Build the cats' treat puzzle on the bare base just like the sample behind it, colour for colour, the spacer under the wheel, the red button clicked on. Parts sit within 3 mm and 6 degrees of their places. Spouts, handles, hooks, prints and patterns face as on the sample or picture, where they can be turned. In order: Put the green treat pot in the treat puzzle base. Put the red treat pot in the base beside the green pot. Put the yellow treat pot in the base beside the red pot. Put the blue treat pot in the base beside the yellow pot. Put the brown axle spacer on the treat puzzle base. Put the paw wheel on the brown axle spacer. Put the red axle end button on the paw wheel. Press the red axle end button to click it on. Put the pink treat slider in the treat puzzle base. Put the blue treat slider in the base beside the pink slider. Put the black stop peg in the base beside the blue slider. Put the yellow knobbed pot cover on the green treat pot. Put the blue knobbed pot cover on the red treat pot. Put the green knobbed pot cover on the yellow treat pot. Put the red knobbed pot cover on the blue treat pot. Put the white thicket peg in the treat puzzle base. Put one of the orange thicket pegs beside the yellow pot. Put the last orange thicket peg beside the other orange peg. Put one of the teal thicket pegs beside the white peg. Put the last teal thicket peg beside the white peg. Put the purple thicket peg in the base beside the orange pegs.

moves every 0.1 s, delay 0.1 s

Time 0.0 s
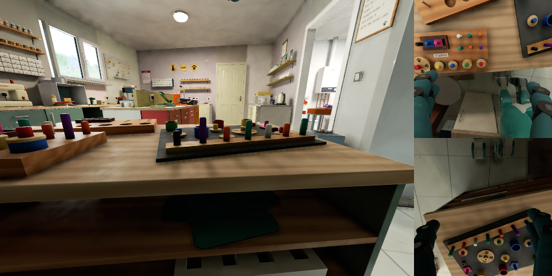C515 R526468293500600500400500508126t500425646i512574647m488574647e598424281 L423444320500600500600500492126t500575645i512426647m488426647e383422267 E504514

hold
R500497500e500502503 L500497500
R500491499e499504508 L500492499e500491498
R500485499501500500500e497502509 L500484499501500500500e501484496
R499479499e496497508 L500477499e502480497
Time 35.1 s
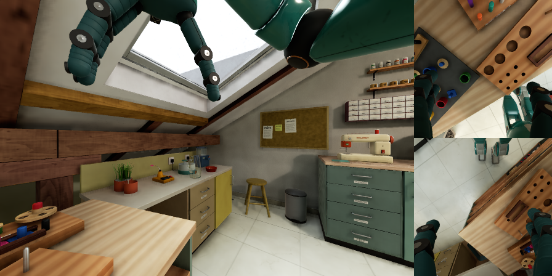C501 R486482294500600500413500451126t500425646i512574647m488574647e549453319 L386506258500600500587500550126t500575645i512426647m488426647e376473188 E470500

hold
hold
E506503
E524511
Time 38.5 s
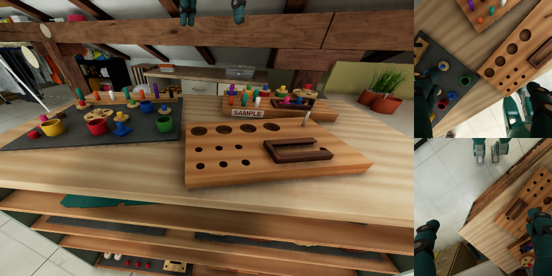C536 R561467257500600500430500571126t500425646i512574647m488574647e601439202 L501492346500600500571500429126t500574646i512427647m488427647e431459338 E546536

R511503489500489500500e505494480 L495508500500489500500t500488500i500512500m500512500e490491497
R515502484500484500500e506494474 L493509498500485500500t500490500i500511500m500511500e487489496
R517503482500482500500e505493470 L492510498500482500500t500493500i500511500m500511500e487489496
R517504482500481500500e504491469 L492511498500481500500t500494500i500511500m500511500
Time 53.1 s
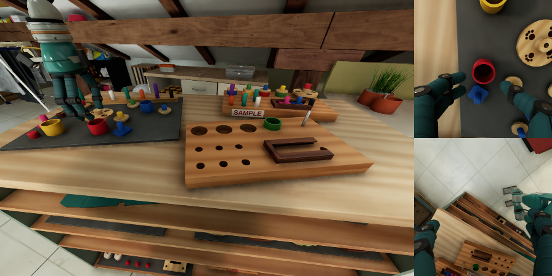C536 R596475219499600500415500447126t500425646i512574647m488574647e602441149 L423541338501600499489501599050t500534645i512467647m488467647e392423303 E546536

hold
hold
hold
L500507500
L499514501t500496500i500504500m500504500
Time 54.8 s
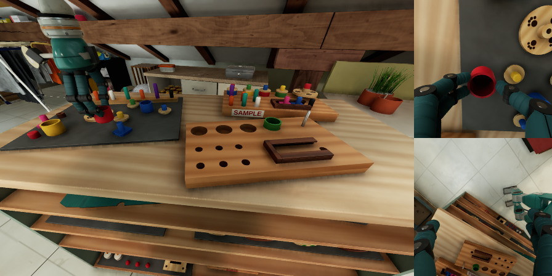C536 R596475219500600500415500447126t500425646i512574647m488574647e602441149 L435536338500600500489500599036t500527645i512474646m488474646e393424305 E546536

L553492498
L555495498
L555498498
L554500498
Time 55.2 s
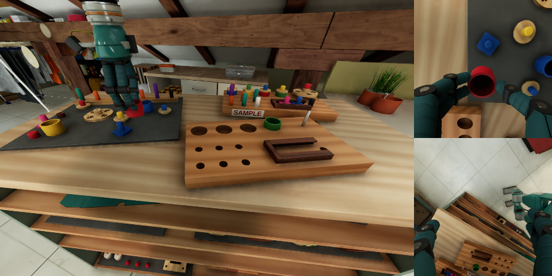C536 R596475219500600500415500447126t500425646i512574647m488574647e602441149 L459533336500600499489501599036t500527645i512474646m488474647e396438317 E546536

L555500499e523550535
L555500499
L556500498
L555501497
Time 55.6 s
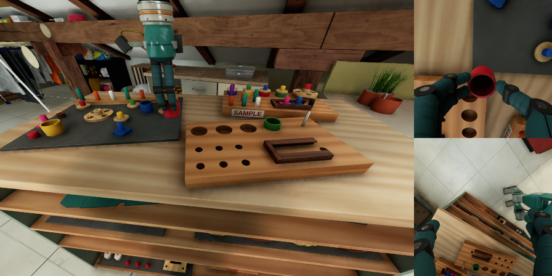C536 R596475219500600500415500447126t500425646i512574647m488574647e602441149 L483533335499600499489501599036t500527645i512474646m488474647e409460331 E546536

L555500498
L555500498
L554501498
L551502498
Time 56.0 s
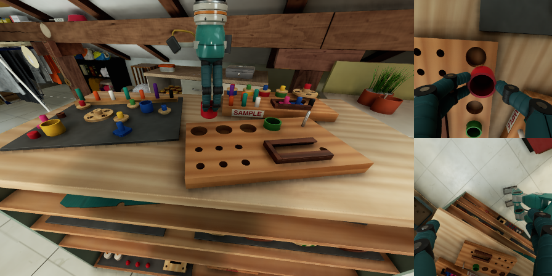C536 R596475219500600500415500447126t500425646i512574647m488574647e602441149 L507533334499600499490501599036t500527645i512474646m488474647e432473338 E546536

L543503498e541510503
L533505498500500499500e532506501
L527508499
L523511499
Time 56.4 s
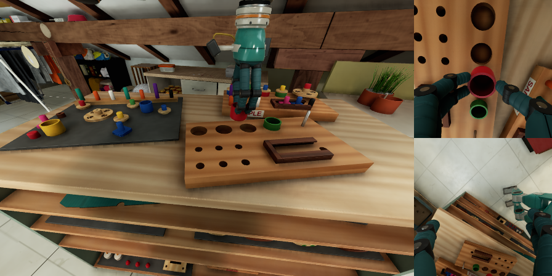C536 R596475219500600500415500447126t500425646i512574647m488574647e602441149 L523535333499600498490502599036t500527645i512474646m488474647e448477339 E546536

L516513500
L509515499
L504510500
hold
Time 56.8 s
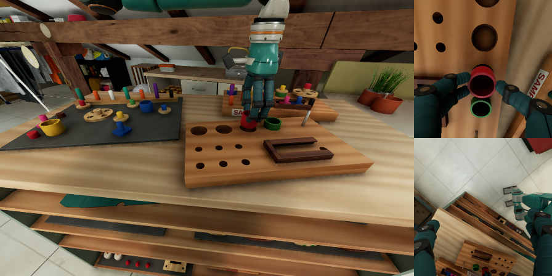C536 R596475219500600500415500447126t500425646i512574647m488574647e602441149 L528540333499600498490501599036t500527645i512474646m488474647e453480338 E546536

hold
hold
L499502500500500499500
L499503500500500497500
L499504500
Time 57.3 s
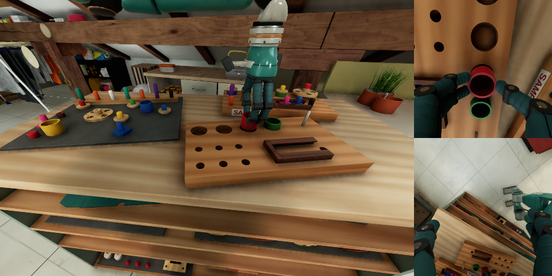C536 R596475219499600500415500447126t500425646i512574647m488574647e602441149 L528541333501600498490502599036t500527645i512474646m488474647e451481338 E546536

L500505500
L500508500
L500509500
L500508500
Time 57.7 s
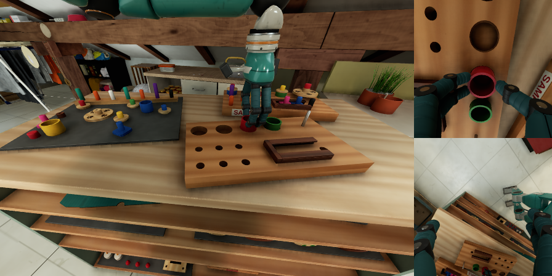C536 R596475219499600500415500447126t500425646i512574647m488574647e602441149 L528544333502600499490502599036t500527645i512474646m488474647e451482338 E546536

L500506500
L500504500
hold
hold
L500501500t500494499i500504500m500505499
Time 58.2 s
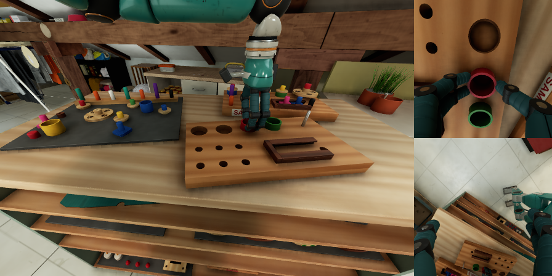C536 R596475219500600500415500447126t500425646i512574647m488574647e602441149 L528546333502600499490502599036t500527645i512474646m488473647e451483338 E546536

L500500500t500499500i500501500m500500501
Lt500502500i500499500m500498500
Lt500503500i500497500m500497500
Lt500504500i500496500m500496500
Lt500505500i500494500m500494500
Lm500496500
Lt500503500
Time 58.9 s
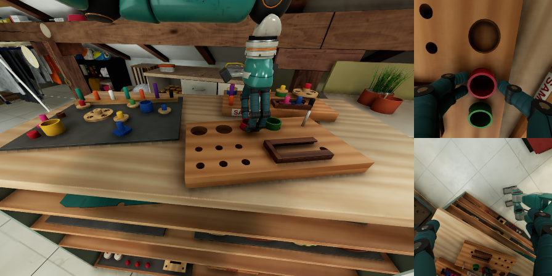C536 R596475219500600500415500447126t500425646i512574647m488574647e602441149 L528546333502600499490502599047t500532645i512469646m488468647e451483338 E546536

hold
L500499500
L500492500
L497484500
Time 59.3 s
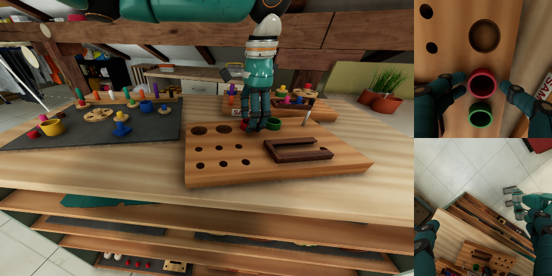C536 R596475219500600500415500447126t500425646i512574647m488574647e602441149 L528544333502600499490502599050t500534645i512467646m488467647e451482338 E546536

L482480500
L465481501
L454488501
L449495501
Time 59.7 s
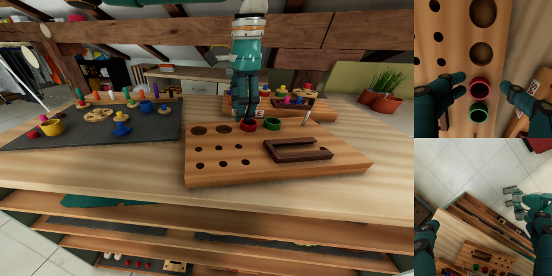C536 R596475219499600500415500447126t500425646i512574647m488574647e602441149 L515537334503600499489501599050t500534645i512467646m488467647e438476339 E546536

L447499500500500501500
L447500501
L447500501
L447499501499500501500
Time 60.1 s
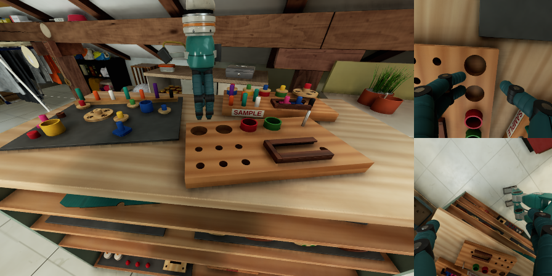C536 R596475219499600500415500447126t500425646i512574647m488574647e602441149 L492537334502600499489501599050t500534645i512467646m488467647e416467334 E546536

L446500500
L447500501500501501500
L448500501
L448500501
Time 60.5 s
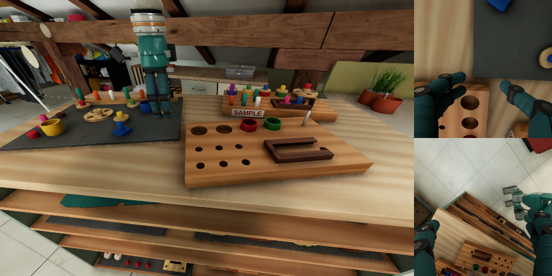C536 R596475219499600500415500447126t500425646i512574647m488574647e602441149 L468537335502600499490501599050t500534645i512467646m488467647e399448323 E546536

L447499501
L447499501499500501500
L448499501e494462471
L447500501e495468472
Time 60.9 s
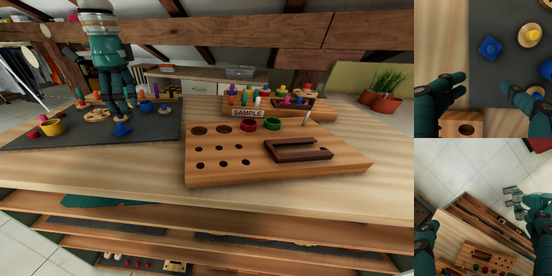C536 R596475219499600500415500447126t500425646i512574647m488574647e602441149 L445537335501600499490501599050t500534645i512467646m488467647e394428310 E546536

L447499502
L447500502500499501500
L448500502
L448500502
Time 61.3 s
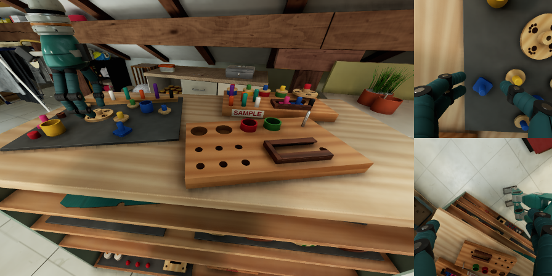C536 R596475219499600500415500447126t500425646i512574647m488574647e602441149 L421537336501600499489501599050t500534645i512467646m488467647e393419300 E546536

L448499501
L447500501
L451504502
L458508501
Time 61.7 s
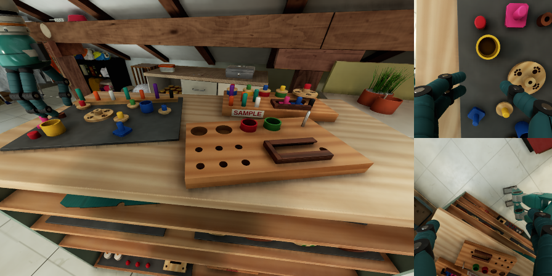C536 R596475219499600500415500447126t500425646i512574647m488574647e602441149 L399537337501600499489501599050t500534645i512467646m488467647e390418294 E546536

L472512501
L485513500
L494508500
L499503500
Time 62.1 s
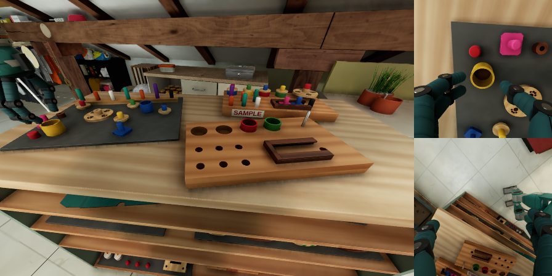C536 R596475219499600500415500447126t500425646i512574647m488574647e602441149 L390542337500600499489501599050t500534645i512467646m488467647e388421295 E546536

hold
hold
L501506500
L501513500t500496500i500504500m500505499
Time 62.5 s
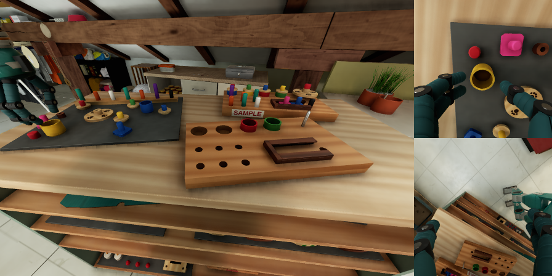C536 R596475219500600500415500447126t500425646i512574647m488574647e602441149 L391542337500600499489501599050t500534645i512467646m488467647e388421296 E546536

L501514500t500495500i500505500m500506499
L501512500t500495500
L500507500t500495500i500505500m500505500
Lt500495500i500505500m500504500
